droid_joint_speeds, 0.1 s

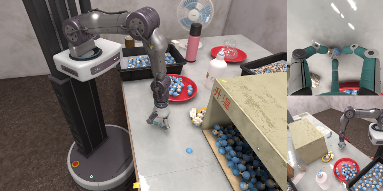R joints -6 71 98 7 -141, 441 44 15, 8 1 -100, -84 55 -6, 33, tips 0 -23 111, 20 11 111, -20 12 111. Torso joints 691. Camera 685 -454 646, -44 63 -64, 83 56 -1

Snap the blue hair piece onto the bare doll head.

[0.04, -0.06, 0.06, 0.01, -0.01, 0.72, 0.000, 0.000, 0.000, 0.000, 0.000, 0.000, 0.000, 0.000, 0.000, 0.000]
